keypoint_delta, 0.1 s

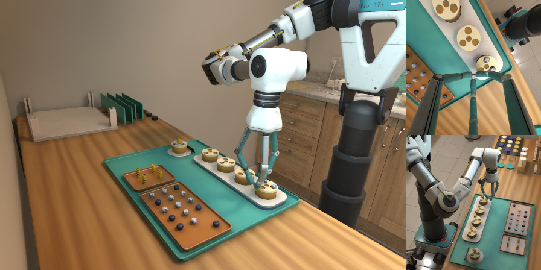R 151 346 596, 0 100 -1, 87 0 -49, 11, tips 0 -11 200, 11 6 200, -10 6 199. Base. Camera 414, 1 35 94, 100 -4 0

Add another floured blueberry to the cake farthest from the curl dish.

R520500513511500496492499506t500503499i494496498m505497498 B500500500
